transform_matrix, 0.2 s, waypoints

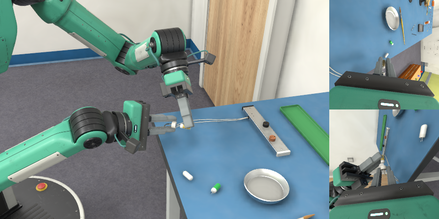R 562 280 85, 38 89 -27, 16 -35 -92, 16. L 602 303 94, 60 -34 -73, 33 -72 61, 11. Camera 1003 -266 610, -53 63 -57, 76 64 0
right matrix: 0.912 0.160 0.377 0.562 -0.306 -0.348 0.886 0.280 0.273 -0.924 -0.269 0.085; gripper: 0.016
left matrix: 0.729 0.331 0.600 0.602 0.605 -0.722 -0.336 0.303 0.322 0.608 -0.726 0.094; gripper: 0.011

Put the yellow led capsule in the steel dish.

right matrix: 0.912 0.160 0.377 0.562 -0.305 -0.348 0.886 0.279 0.273 -0.924 -0.269 0.085; gripper: 0.010
left matrix: 0.727 0.331 0.602 0.611 0.606 -0.721 -0.335 0.307 0.323 0.608 -0.725 0.094; gripper: 0.008
